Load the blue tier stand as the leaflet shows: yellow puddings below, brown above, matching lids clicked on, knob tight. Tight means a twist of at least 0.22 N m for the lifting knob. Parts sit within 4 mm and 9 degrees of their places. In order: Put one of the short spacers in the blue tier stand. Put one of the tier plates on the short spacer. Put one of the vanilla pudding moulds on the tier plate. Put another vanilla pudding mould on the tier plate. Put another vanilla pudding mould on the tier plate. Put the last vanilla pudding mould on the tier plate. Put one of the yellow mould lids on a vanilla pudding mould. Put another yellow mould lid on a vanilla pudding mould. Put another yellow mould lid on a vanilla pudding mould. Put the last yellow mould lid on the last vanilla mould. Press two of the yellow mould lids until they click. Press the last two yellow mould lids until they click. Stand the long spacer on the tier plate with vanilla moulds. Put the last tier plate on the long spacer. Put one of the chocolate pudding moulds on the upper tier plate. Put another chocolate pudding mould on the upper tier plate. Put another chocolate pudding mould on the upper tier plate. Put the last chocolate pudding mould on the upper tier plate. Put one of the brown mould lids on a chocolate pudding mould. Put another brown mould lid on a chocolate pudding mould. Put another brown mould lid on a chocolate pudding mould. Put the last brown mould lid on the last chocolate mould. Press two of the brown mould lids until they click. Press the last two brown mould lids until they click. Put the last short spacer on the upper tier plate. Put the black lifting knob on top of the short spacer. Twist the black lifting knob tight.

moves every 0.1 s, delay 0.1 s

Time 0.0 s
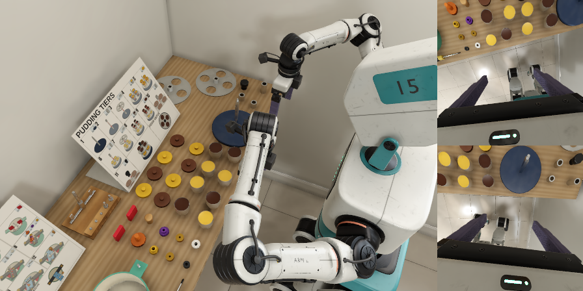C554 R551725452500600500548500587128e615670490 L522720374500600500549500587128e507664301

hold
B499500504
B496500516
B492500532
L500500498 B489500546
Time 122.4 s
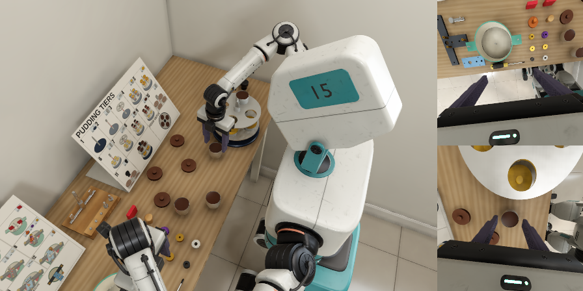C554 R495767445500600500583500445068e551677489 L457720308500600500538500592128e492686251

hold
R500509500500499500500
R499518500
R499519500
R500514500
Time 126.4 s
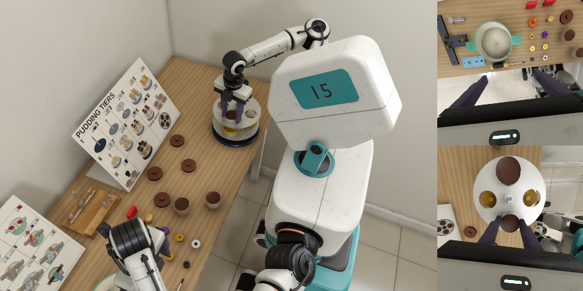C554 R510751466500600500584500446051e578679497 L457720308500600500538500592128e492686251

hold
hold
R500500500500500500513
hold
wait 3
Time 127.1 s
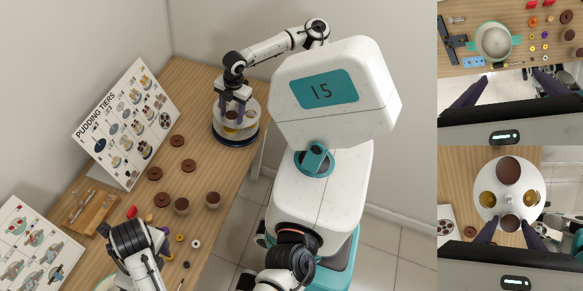C554 R510751466500600500584500446064e578679497 L457720308500600500538500592128e492686251

hold
R500495499
R499485498
R497476490
R495472477e489481492
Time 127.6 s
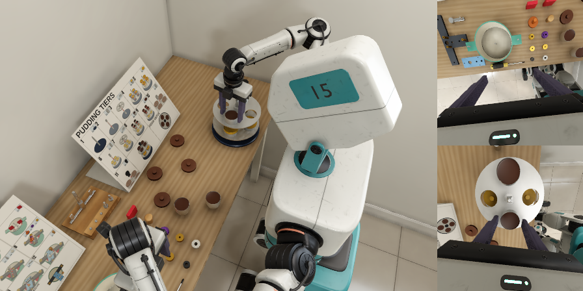C554 R509745464500600500584500446064e577676496 L457720308500600500538500592128e492686251

R493478468500499500500e482479489
R492491463500497500500e477483489
R492502463499493500503e475488489
R493507467499487500500
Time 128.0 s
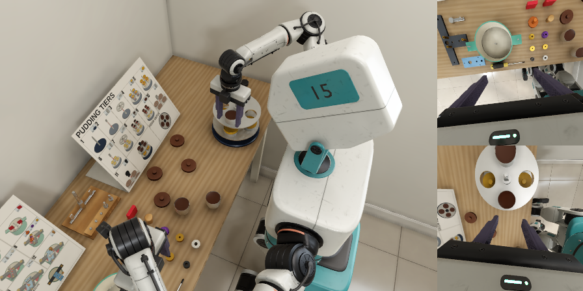C554 R506740448500600500587500450064e567668491 L457720308500600500538500592128e492686251

R493509468499484500500
R493512467499484500500
R492515463500485500500
R490517458500487500500
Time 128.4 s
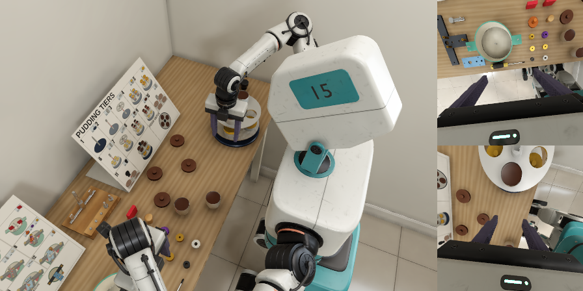C554 R502745433500600501596500473067e554667486 L457720308500600500538500592128e492686251

R490518457499487500500e465497478
R491517460499486501500
R492516464499485501500
R493515467499484500500
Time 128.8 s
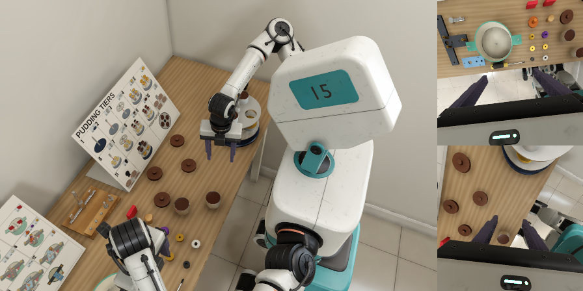C554 R498753415500600500600500494067e539667475 L457720308500600500538500592128e492686251

R493515468499485500500
R492515467499489501500
R492517466500493501500
R492520465e475506470
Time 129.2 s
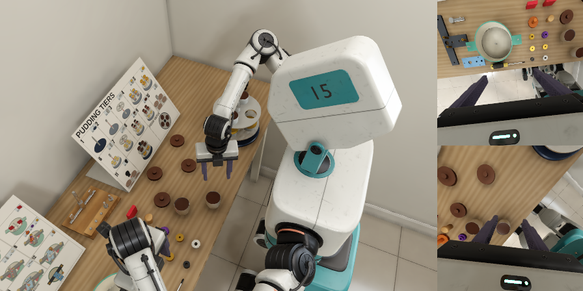C554 R495760400500600500599500512067e527670465 L457720308500600500538500592128e492686251

R494519470e480506473
R496515480e487506483
R497510490e493505492
Re498502498
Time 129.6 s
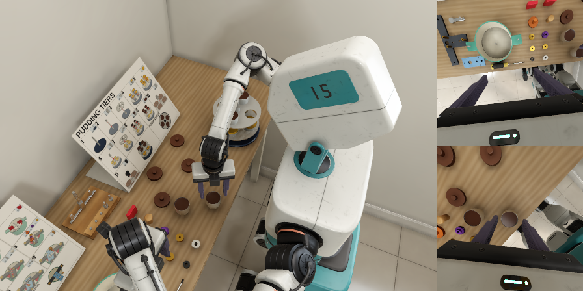C554 R493767391500600501599500512067e520673456 L457720308500600500538500592128e492686251

hold
hold
hold
hold
R500510500
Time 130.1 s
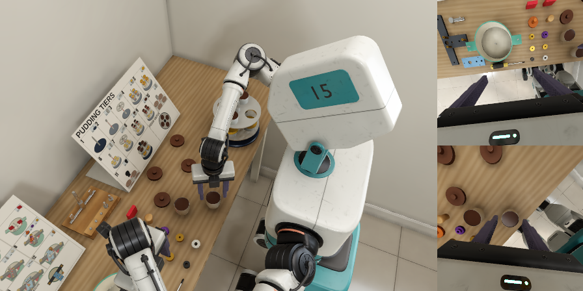C554 R493767391500600500599500512067e520673456 L457720308500600500538500592128e492686251

R501519500
R500519500
R500514499
R500507500
